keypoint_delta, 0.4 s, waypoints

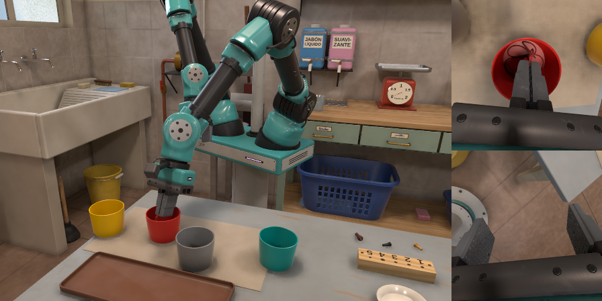R -94 307 1036, 1 90 -43, -70 -30 -65, 94. L -136 389 704, -20 93 -31, -86 -2 51, 1. Camera 454, 0 32 95, 100 -1 0

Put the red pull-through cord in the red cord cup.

L500500500489500507511500493
